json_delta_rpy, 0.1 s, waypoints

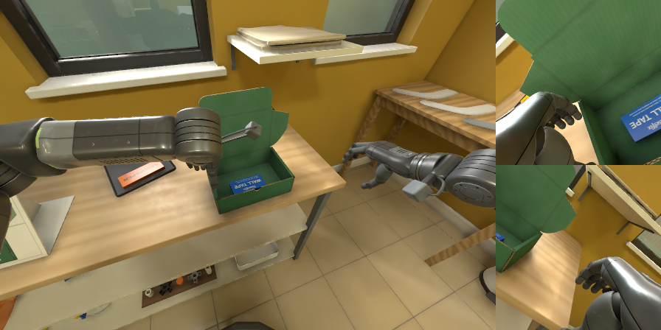R 502 -293 921, 35 14 -93, 86 35 37, 66, tips 15 6 124, 21 87 125, 4 88 125, -13 88 122, -28 90 109. L 493 100 917, 1 0 -100, -92 -39 0, 64, tips 15 -7 124, 21 -86 126, 4 -86 125, -13 -87 121, -28 -89 109. Base. Head 0 35. Camera 159 -1 1276, 72 0 -69, 0 -100 0

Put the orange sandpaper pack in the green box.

{"right": {"position": {"x": -0.5, "y": -0.3, "z": -0.1}, "rotation": {"roll": -0.1, "pitch": 0.1, "yaw": 0.1}, "thumb": {"thumb_x": 0.3, "thumb_y": 0.7, "thumb_z": 0.2}, "index": {"index_x": 0.0, "index_y": -0.2, "index_z": -0.1}, "ring": {"ring_x": 0.0, "ring_y": -0.2, "ring_z": 0.2}, "little": {"little_x": 0.5, "little_y": -1.2, "little_z": -0.1}}, "left": {"position": {"x": -30.1, "y": 60.0, "z": 0.0}, "rotation": {"roll": 0.1, "pitch": 0.3, "yaw": -2.0}, "thumb": {"thumb_x": 0.1, "thumb_y": 0.6, "thumb_z": 0.0}, "index": {"index_x": 0.0, "index_y": -0.2, "index_z": 0.0}, "middle": {"middle_x": 0.0, "middle_y": -0.2, "middle_z": 0.0}, "ring": {"ring_x": 0.0, "ring_y": -0.2, "ring_z": 0.0}, "little": {"little_x": 0.1, "little_y": 0.0, "little_z": 0.4}}, "base": {"forward": -0.1, "left": -0.1, "turn_left": 0.0}, "head": {"pan": -0.6, "tilt": -0.1}}
